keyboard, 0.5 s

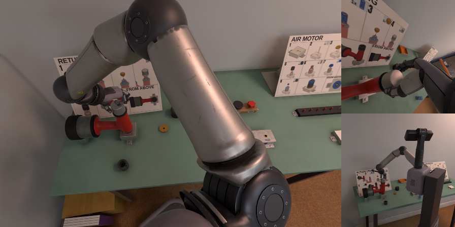R -192 492 358, 0 100 0, 70 0 71, 50, tips 13 8 105, 19 70 105, 5 70 105, -8 34 55. Base. Head -37 57. Camera 715, 0 84 55, 100 0 0

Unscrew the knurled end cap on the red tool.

> a1 e6 x23 thumb 0 6 0 index 0 -6 0 middle 0 -4 0
